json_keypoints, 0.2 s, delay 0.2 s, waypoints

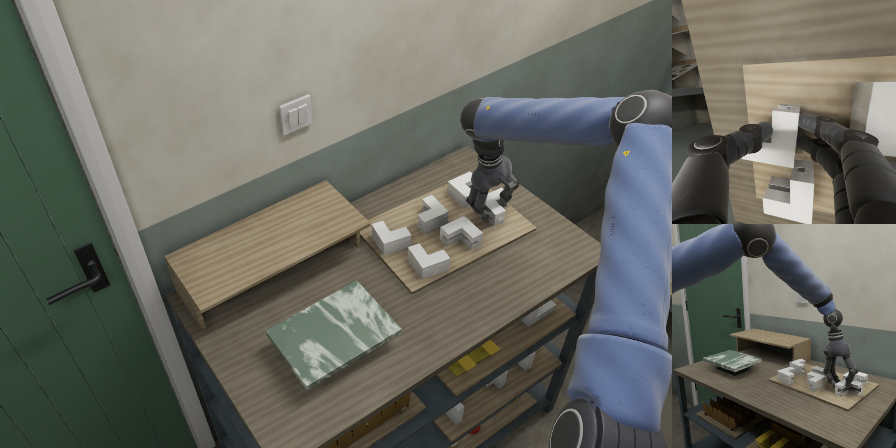R 207 -1089 63, -18 -12 -98, 78 59 -22, 30, tips 0 -26 176, 15 27 178, -15 27 178. Base. Camera 339 259 1305, 16 -69 -71, -98 -19 -4
{"arm": {"points": [229.2, -1073.8, 180.3, 188.0, -1103.3, 68.7, 226.9, -1074.1, 57.8], "thumb": [0.0, -25.6, 175.7], "index": [15.2, 26.7, 178.0], "middle": [-15.2, 26.8, 178.0]}, "base": [0.0, 0.0, 0.000]}

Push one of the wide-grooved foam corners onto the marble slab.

{"arm": {"points": [229.2, -1073.6, 180.6, 193.6, -1098.9, 67.4, 221.1, -1078.3, 59.6], "thumb": [0.0, -15.7, 172.8], "index": [15.2, 16.7, 175.0], "middle": [-15.2, 16.8, 175.0]}}
